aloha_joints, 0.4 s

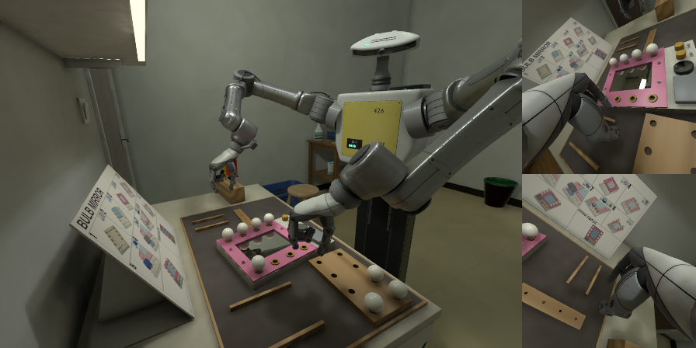R joints 105 75 -115 114 -120 53 -92, 592 -303 120, 0 0 -100, 97 -24 0, 25, tips 14 22 134, 16 79 135, 7 47 80, -11 43 71. L joints 105 59 -134 106 10 5 89, 632 140 104, 3 -5 -100, -52 85 -6, 24, tips 14 -22 134, 17 -79 135, 7 -47 80, -11 -44 71. Torso joints 685. Base. Camera 1000 444 426, -59 -75 -29, -77 63 -5
[1.841, 1.035, -2.341, 1.857, 0.176, 0.096, 1.549, 0.24, 0.014, -0.022, 0.134, 0.017, -0.079, 0.135, 0.007, -0.047, 0.080, -0.011, -0.044, 0.071, 1.828, 1.310, -2.003, 1.991, -2.091, 0.918, -1.600, 0.24, 0.014, 0.022, 0.134, 0.016, 0.079, 0.135, 0.007, 0.047, 0.080, -0.011, 0.043, 0.071, 0.685, 0.000, 0.000, 0.000]

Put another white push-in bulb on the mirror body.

[1.905, 1.227, -2.478, 2.027, 0.090, 0.094, 1.498, 0.23, 0.014, -0.022, 0.135, 0.017, -0.079, 0.135, 0.007, -0.047, 0.080, -0.011, -0.044, 0.071, 1.828, 1.309, -2.003, 1.991, -2.091, 0.919, -1.600, 0.24, 0.014, 0.021, 0.134, 0.016, 0.079, 0.135, 0.007, 0.047, 0.079, -0.011, 0.043, 0.071, 0.685, 0.000, 0.000, 0.000]
